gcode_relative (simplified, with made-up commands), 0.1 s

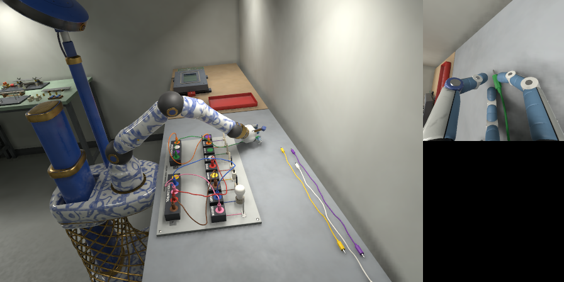R 708 195 16, 57 61 -55, -37 -41 -83, 22, tips 0 -20 146, 17 6 145, -18 6 145. Base. Camera 412 -934 702, 4 85 -52, 99 -9 -7

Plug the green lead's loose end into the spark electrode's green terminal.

G91 G1 X0.0 Y0.0 Z0.0 A0.0 B0.0 C0.0 S6.2
M100 (thumb) 0.0 -1.0 0.0
M100 (index) -10.0 -6.9 -5.5
M100 (middle) 9.5 -6.4 -5.0
